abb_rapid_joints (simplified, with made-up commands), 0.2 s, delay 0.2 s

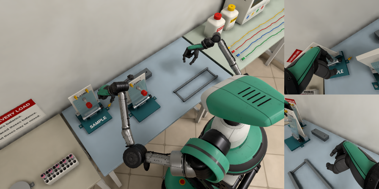R joints 21 44 22 108 83 -92 12, 472 -325 135, -11 57 -82, 98 19 0, 14, tips 15 26 124, 15 68 125, 6 43 75, -10 40 67, -21 39 60. L joints 77 31 -44 87 34 -95 31, 649 209 167, -1 17 -99, -100 -5 0, 15, tips 15 -25 125, 15 -67 125, 6 -43 75, -10 -40 66, -21 -39 60. Torso joints 199. Base. Camera 79 531 1201, 36 -38 -85, -76 -65 -3
T_ROB_R: MoveAbsJ [20.7,44.1,21.8,108.0,82.7,-91.9,11.9], v10, fine, tool0;
T_ROB_R: g_MoveTo 14.3;
T_ROB_R: Set_thumb [15.2,26.2,124.1];
T_ROB_R: Set_index [15.2,67.5,125.1];
T_ROB_R: Set_middle [6.2,43.4,74.7];
T_ROB_R: Set_ring [-9.9,40.4,66.5];
T_ROB_R: Set_little [-21.3,39.1,59.8];
T_ROB_L: MoveAbsJ [77.1,31.4,-44.4,87.2,34.0,-95.5,30.9], v10, fine, tool0;
T_ROB_L: g_MoveTo 14.8;
T_ROB_L: Set_thumb [15.1,-25.4,124.6];
T_ROB_L: Set_index [15.1,-67.2,125.1];
T_ROB_L: Set_middle [6.2,-43.3,74.6];
T_ROB_L: Set_ring [-10.0,-40.3,66.3];
T_ROB_L: Set_little [-21.3,-39.4,59.8];
Set_torso [199.3];
Set_base [0.0,0.0,0.0];

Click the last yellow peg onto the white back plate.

T_ROB_R: g_MoveTo 14.5;
T_ROB_R: Set_thumb [15.3,25.9,124.1];
T_ROB_R: Set_index [14.9,67.9,125.1];
T_ROB_R: Set_middle [6.1,43.4,74.8];
T_ROB_R: Set_ring [-9.9,40.4,66.6];
T_ROB_R: Set_little [-21.1,39.1,59.9];
T_ROB_L: MoveAbsJ [77.1,23.8,-45.6,71.8,31.2,-91.2,35.4], v400, fine, tool0;
T_ROB_L: g_MoveTo 14.6;
T_ROB_L: Set_thumb [15.3,-25.4,124.4];
T_ROB_L: Set_index [14.8,-67.6,125.1];
T_ROB_L: Set_middle [6.1,-43.2,74.7];
T_ROB_L: Set_ring [-10.1,-40.2,66.7];
T_ROB_L: Set_little [-20.5,-39.3,59.3];
Set_base [-0.2,0.1,0.0];
